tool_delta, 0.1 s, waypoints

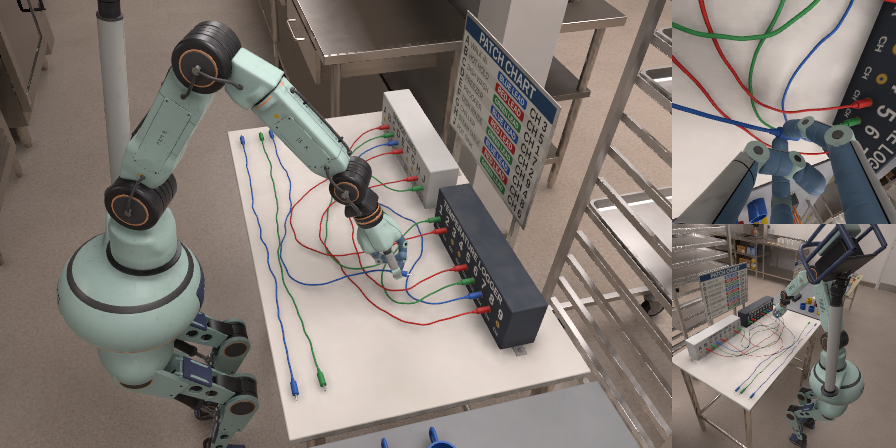R 137 961 878, 42 90 -11, 87 -43 -23, 17, tips 0 28 100, 11 1 143, -11 1 143. Base. Camera 1037, 0 68 73, 100 0 0

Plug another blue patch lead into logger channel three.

R539512500499508483486t500500500i482498489m519498489 B500500500
